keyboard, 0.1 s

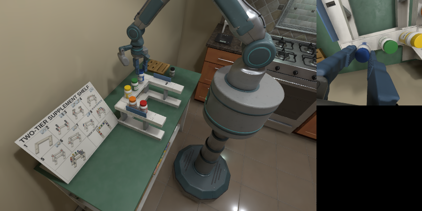R -97 596 844, 0 100 0, -82 0 -58, 34. Base. Camera 844, 3 72 69, 100 -4 0

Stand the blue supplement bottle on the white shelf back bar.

> x10
